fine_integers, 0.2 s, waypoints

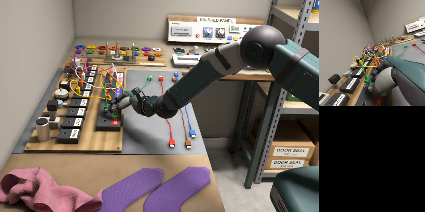R 562 603 58, 4 89 -46, 100 -3 2, 4, tips 16 33 124, 15 61 126, 7 45 63. Base. Camera -387 523 608, 87 -9 -49, -7 -100 6
56175,60345,5756,-15743,-15511,-9803,448,1638,3318,12436,1542,6061,12565,692,4471,6263,0,0,0

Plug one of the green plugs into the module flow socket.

56176,60363,5826,-15787,-15519,-9737,636,1638,3118,12436,1542,6261,12565,688,4476,6258,-6,0,0
